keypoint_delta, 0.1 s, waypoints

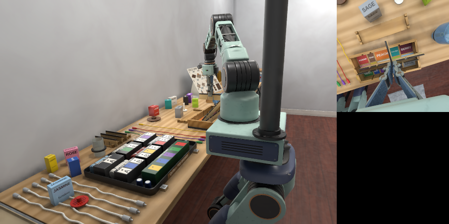R 248 306 1424, 1 100 1, 53 -2 85, 3. Base. Camera 1235, -2 28 96, 100 7 0

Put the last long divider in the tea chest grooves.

R439500475502499502498499495 B501499500
